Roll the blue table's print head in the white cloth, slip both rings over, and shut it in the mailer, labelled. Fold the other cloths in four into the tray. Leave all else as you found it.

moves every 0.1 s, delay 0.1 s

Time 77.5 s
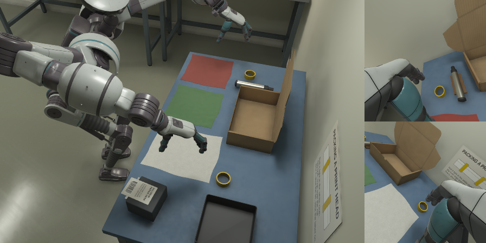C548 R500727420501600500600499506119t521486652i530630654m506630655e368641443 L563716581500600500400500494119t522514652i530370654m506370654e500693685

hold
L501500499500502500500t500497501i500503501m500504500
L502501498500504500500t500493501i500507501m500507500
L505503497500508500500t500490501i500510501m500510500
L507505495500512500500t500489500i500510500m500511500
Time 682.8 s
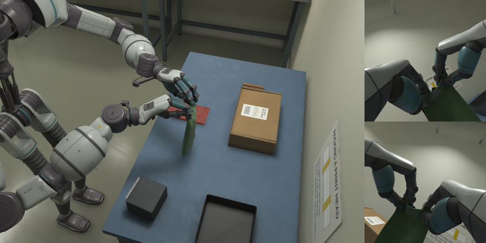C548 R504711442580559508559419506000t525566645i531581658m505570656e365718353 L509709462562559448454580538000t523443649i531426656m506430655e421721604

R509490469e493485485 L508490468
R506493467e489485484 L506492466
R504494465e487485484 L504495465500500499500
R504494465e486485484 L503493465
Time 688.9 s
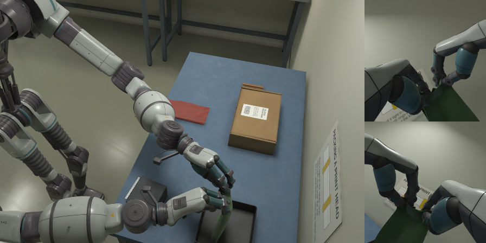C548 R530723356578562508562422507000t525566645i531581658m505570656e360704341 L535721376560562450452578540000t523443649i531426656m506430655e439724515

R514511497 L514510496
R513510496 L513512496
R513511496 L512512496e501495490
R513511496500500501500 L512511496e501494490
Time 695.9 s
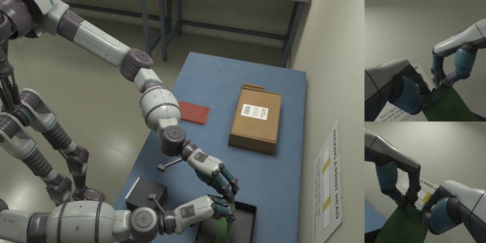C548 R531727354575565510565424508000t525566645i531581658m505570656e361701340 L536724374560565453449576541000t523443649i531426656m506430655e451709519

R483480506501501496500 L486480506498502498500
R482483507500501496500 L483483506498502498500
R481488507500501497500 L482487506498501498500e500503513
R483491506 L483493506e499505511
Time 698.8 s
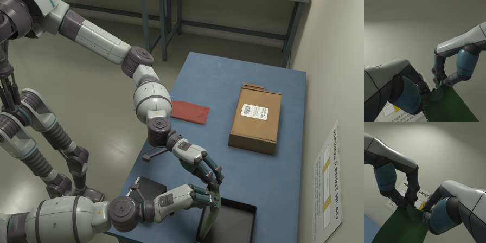C548 R520721358579560509560420506000t525567645i531582658m505570656e349706338 L525718378561560449454580539000t523443649i531426656m506430655e450713527

R506512499 L507512498
R507512498499500501500 L507512498500500501500
R508511498 L508511498
R509510497 L508511497501500501500e500498495
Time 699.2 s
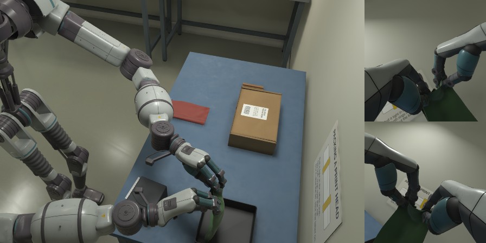C548 R523725357579561509560421507000t525567645i531582658m505570656e352709341 L528722377561561449453579539000t523443649i531426656m506430655e448715525

R509511497500500501500 L509511497e501497494
R510510497500501501500 L510510497
R510509497500501501500 L510510497501500501500
R510511498500500501500 L509510497
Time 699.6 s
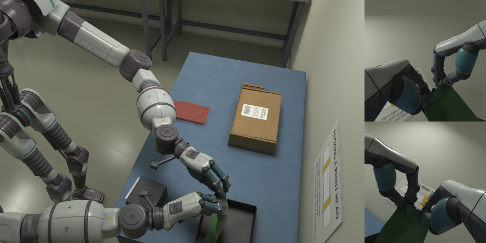C548 R526730356578562508562421506000t525567645i531582658m505570656e356710343 L532727376560562450452578540000t523443649i531426656m506430655e448714522

R510509496500500501500 L510510498
R510509497500500501500 L509510497500500501500
R510510497 L510510497
R510510497500500501500 L510509497501500501500
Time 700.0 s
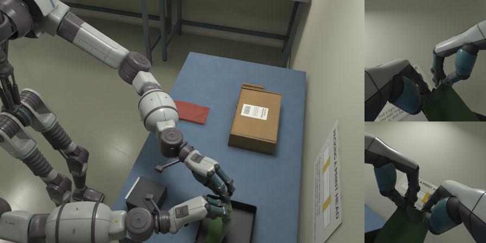C548 R530733355577563508562422507000t525567645i531582658m505570656e360711346 L536731375560563450451578540000t523443649i531426656m506430655e448714519

R510510497500500502500 L510510497
R510509497 L510509497501500501500
R510509497499501501500 L509510497
R510511497499501502500 L510509497501500501500
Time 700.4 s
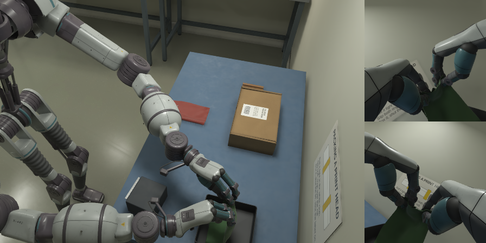C548 R534738353576564508564423507000t525567645i531582658m505570656e364712348 L539735373559564451451576541000t523443649i531426656m506430655e447714515

R510509497 L510510497501500501500
R509509496500500502500 L510509497501500501500e500494490
R509511498 L509511497501500501500
R510509497500500502500 L509509497501500501500
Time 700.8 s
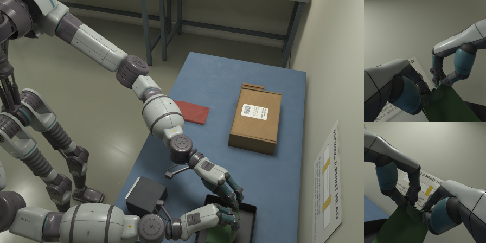C548 R538741352575566508565425507000t525567645i531582658m505570656e369711350 L543739372558566452450575542000t523443649i531426656m506430655e447713511

R510510498 L509510497501500502500
R509509496 L508510497
R507508498500500501500 L507507498501500501500
R506506498 L506508499
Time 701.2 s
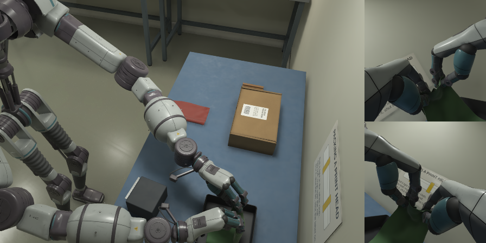C548 R541746351574567508567426507000t525567645i531582658m505570656e374711353 L547743371556568452448574543000t523443649i531426656m506430655e446712507

R504503498499500501500 L505504499
R503503500 L502503499
hold
L501500500
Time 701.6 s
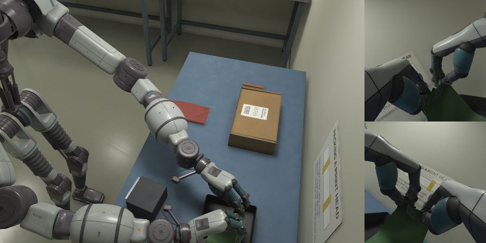C548 R543747351573568508568427508000t525567645i531582658m505570656e376711354 L548744371556568453448574544000t523443649i531426656m506430655e445712505

hold
hold
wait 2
R501501500500500501500 L500501500501500501500
R502502499 L501502499
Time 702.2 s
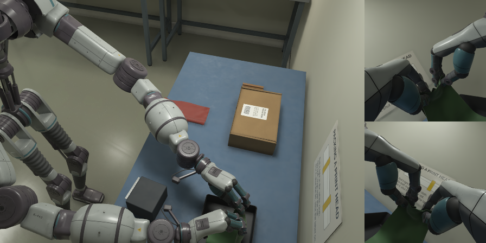C548 R543747351573568508568427508000t525567645i531582658m505570656e376710354 L548744371556568453448573544000t523443649i531426656m506430655e445711505

R503503498500500501500 L503503499501499501500
R504505499500499502500 L503506498501499501500
R505507498500499502500 L504506498501499502500
R505507497500499502500 L504507498502499502500
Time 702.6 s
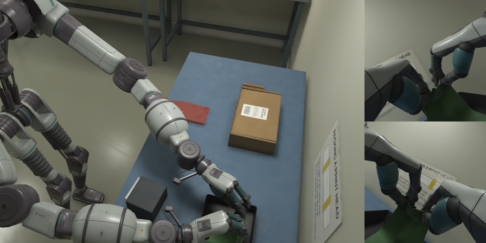C548 R544749350571570508569428508000t525567645i531582658m505570656e378709355 L549746370555570455446572544000t523443649i531426656m506430655e445710503

R504511498500499503500 L503509498502499502500
R503510498499499504500 L502510498502499502500
R501509499499499504500 L501510499502499503500
R499509499499499503500 L499510500502499503500
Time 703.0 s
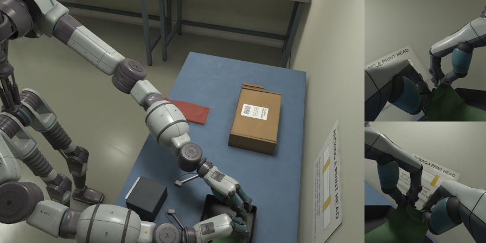C548 R545753350568573509572431510000t525567645i531582658m505570656e382706355 L550750370554573457443569545000t523443649i531426656m506430655e445709499

R496510500500499503500 L495510500502499503500
R494510501500499503500 L493509500502499502500
R493507502500499503500 L492507501502499502500e504499505
R491507502499499503500 L491507502502499502500e504499507
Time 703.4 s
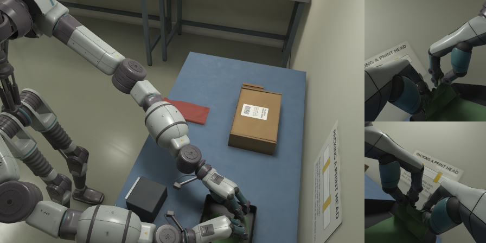C548 R543757350565575510575434511000t525567645i531581658m505570656e381705354 L548754370552576460440566546000t523443649i531426656m506430655e445709500

R490506502499500503500 L490507503502499502500
R490505503500499503500 L489505502502499502500
R490505503500499503500 L489505502502500502500
R489505502500499503500 L489505502501500502500
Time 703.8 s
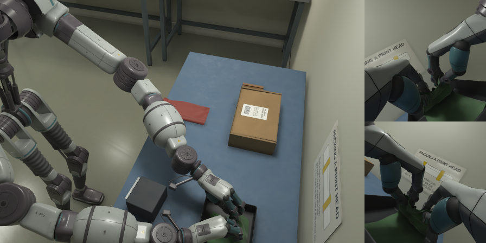C548 R539759351562578510577437512000t525567645i531581658m505570656e378703351 L544756371550578462438563547000t523443649i531426656m506430655e446709503

R489505502 L489505503501500503500
R489504502500500502500 L488505503502499503500
R489504503500500503500 L489503503502500502500
R490503503500499503500 L490503502502500502500
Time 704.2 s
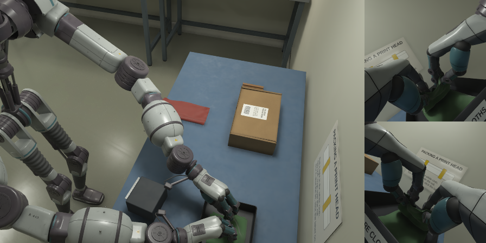C548 R535761352559580510579440512000t525567645i531582658m505570656e375701347 L539758372548580464436560548000t523443649i531426656m506430655e447710506

R491503502499499503500 L492503502
R493504502 L493502501501500502500
R495502501500500501500 L495502501
R496501501 L498500501501500501500
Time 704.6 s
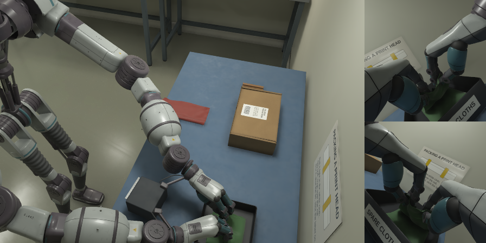C548 R532762353557582509580442513000t525567645i531582658m505570656e373698345 L536759373546582465435558549000t523443649i531426656m506430655e447711508

R498499501500500501500 L498501501
R500500500
hold
hold
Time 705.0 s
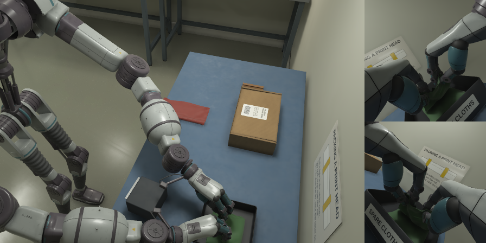C548 R531762353556582509581443513000t525567645i531582658m505570656e373697344 L536759373546582466434557549000t523443649i531426656m506430655e447710509

hold
hold
R498500500 L499500500
R497500501 L497500501
R495500502 L494500502500499500500e501500505
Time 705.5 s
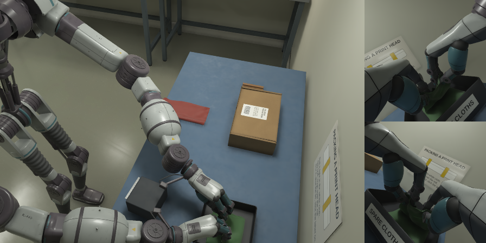C548 R531762353556582509581443513000t525567645i531582658m505570656e372697344 L535759373546582466434557549000t523443649i531426656m506430655e447711509

R494499503 L493499502
R492499503500499500500 L492499503
R492499502 L492499503500499500500
R494500502500499500500 L494500503
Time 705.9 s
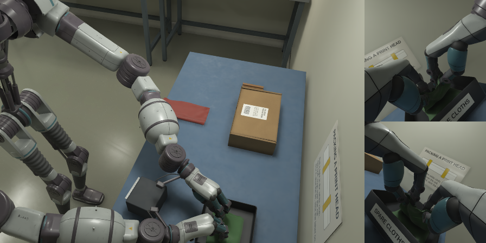C548 R528762354556582510581443514000t525567645i531582658m505570656e370697342 L532759375546582466434557549000t523443649i531426656m506430655e447712511

R496500502 L496499501
hold
hold
hold
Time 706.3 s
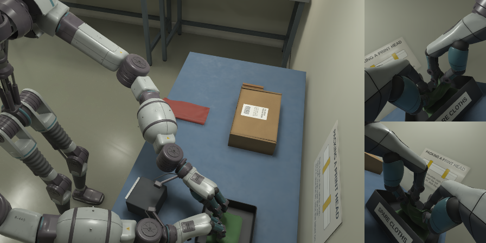C548 R527762355556582510581443514000t525567645i531582658m505570656e369697341 L531759375546582467434557548000t523443649i531426656m506430655e447712512

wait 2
Lt499507503i499493500m500492499
hold
Li499493500m501492499
Li499491500m501490501
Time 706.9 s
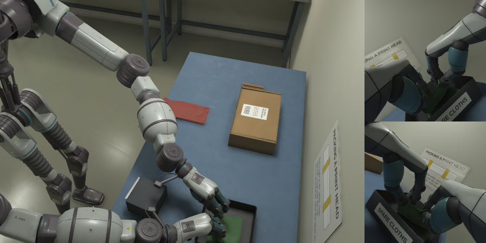C548 R527762355556582510581443514000t525567645i531582658m505570656e369697342 L531759375546582467434557548008t522449652i530419656m506422654e447712512

Li500491500m500490501
Li500490500m500489501
Li500488500m500489501
Li500488500m500489501
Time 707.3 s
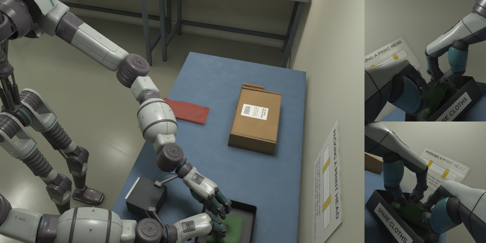C548 R527762355556582510581443514000t525567645i531582658m505570656e369697342 L531759375546582467434557548021t522450652i529407656m506409655e447712512

Li500488500m500489500
Li500488499m499489500
Li500489499m499489499
Li500490498m500489499
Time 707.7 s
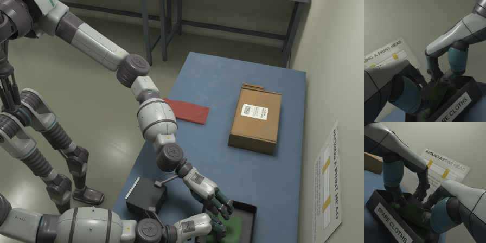C548 R527762355556582510581443514000t525567645i531582658m505570656e369697342 L531759375546582467434557548036t522450652i529391656m506395656e447712512

Lm500490499
Rt498493505i498507500m501508500
Rt498489506
Rt498486507i499507500m501508500
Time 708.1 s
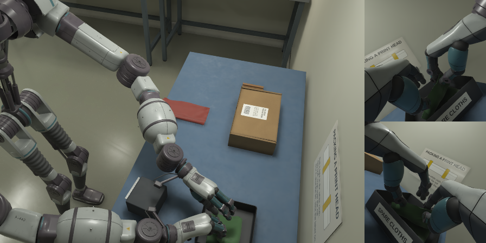C548 R527762355556582510581443514000t523563648i529586658m506576655e369697342 L531759375546582467434557548044t522450652i529385654m506385655e447712512

Rt499488504i500507499m500508499
Rt499493502i500507499m500508499
Ri500507499m500509500 Lt500499500
Ri500509499m500511501
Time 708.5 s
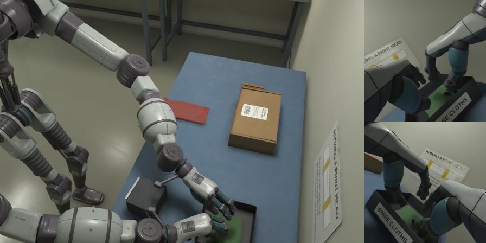C548 R527762355556582510581443514019t522551652i529595657m506586655e369697342 L531759375546582467434557548044t522450652i529385654m506385655e447712512

Ri500510499m500512501
Ri500511499m500511500
Ri500512499m500511500
Ri501511499m500511500
